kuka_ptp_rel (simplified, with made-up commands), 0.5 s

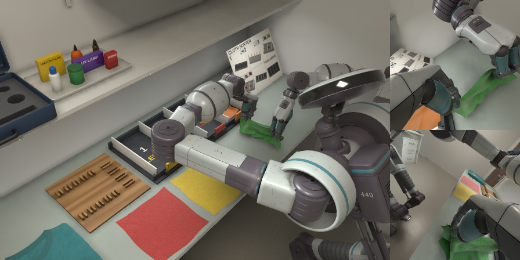R joints 96 86 -63 135 117 -62 -50, 451 -249 80, 0 5 -100, -3 100 5, 0, tips 25 56 152, 30 76 153, 5 61 155. L joints 126 20 -90 105 94 -53 -4, 613 -216 105, 0 -1 -100, -3 100 -1, 0, tips 22 -51 153, 31 -67 155, 5 -62 154. Torso joints 311. Base. Camera -142 965 1131, 53 -57 -63, -72 -69 2

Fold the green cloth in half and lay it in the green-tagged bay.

R: PTP_REL {A1 -2.67, A2 -2.16, A3 -1.30, A4 0.47, A5 -0.46, A6 5.33, A7 -0.67}
L: PTP_REL {A1 -1.61, A2 4.39, A3 -1.57, A4 2.86, A5 -0.70, A6 1.35, A7 -1.78}
L: SET_thumb({thumb_x -0.5, thumb_y -1.1, thumb_z -0.7})
SET_torso({t1 -1.6})
